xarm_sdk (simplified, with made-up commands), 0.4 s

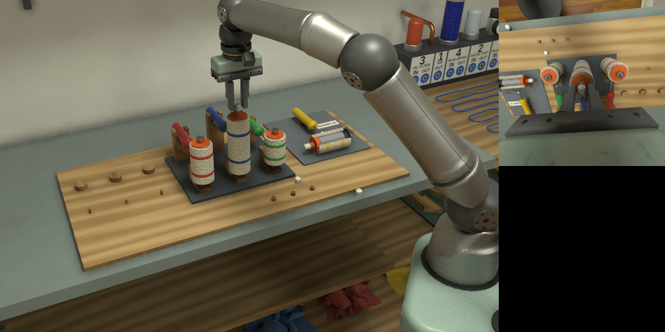R 595 -108 242, 0 0 -100, 71 71 0, 23. Base. Camera 144 996 825, 30 -79 -54, -94 -35 -1
arm.set_servo_cartesian([594.9, -107.8, 242.3, 179.9, -0.1, 134.9])
arm.set_gripper_position(178)
base.move(0.0, 0.0, 0.0)

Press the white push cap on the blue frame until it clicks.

arm.set_servo_cartesian([594.3, -108.2, 255.9, 180.0, 0.0, 134.9])
